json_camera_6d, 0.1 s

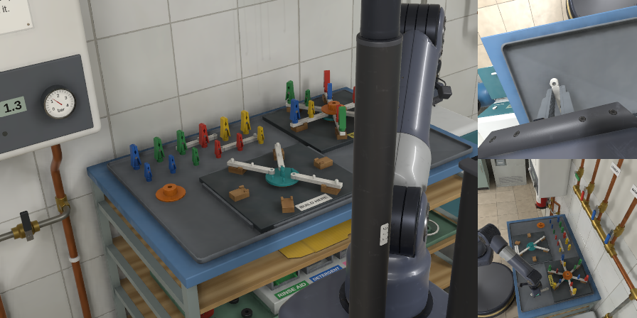R 453 -69 1615, 6 88 47, -78 33 -53, 13. Base. Camera 772, -6 -88 -47
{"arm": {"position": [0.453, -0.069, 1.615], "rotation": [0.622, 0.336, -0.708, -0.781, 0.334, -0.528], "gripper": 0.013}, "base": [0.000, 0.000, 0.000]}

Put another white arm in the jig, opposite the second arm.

{"arm": {"position": [0.408, -0.064, 1.588], "rotation": [0.804, 0.237, -0.545, -0.592, 0.410, -0.694], "gripper": 0.000}, "base": [0.000, 0.000, 0.000]}
